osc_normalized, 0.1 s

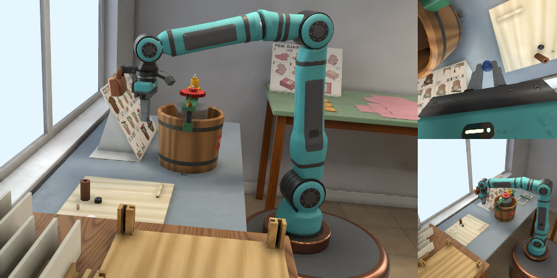R 614 237 219, 0 0 -100, -3 100 0, 21. Base. Camera 168 1664 645, 15 -94 -31, -98 -18 8

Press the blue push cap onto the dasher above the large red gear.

[-0.064, -0.132, 0.091, 0.000, 0.001, -0.033, 1.00, 0.000, 0.000, 0.000]
